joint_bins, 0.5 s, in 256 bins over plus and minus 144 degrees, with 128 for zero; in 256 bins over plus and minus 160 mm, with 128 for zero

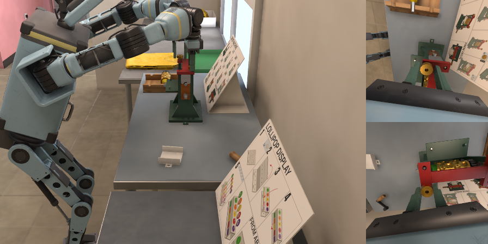R joints 138 17 -103 60 -68 96 45, 604 -136 247, 0 0 -100, 5 100 0, 29. L joints 137 3 -101 55 -66 96 -55, 581 26 248, 0 0 -100, 96 -27 0, 37. Torso joints 431. Base. Camera 315 -1651 762, 15 88 -45, 99 -16 0

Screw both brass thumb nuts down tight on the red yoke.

131 127 122 128 133 126 183 44 131 128 122 129 133 125 184 86 128 128 128 128
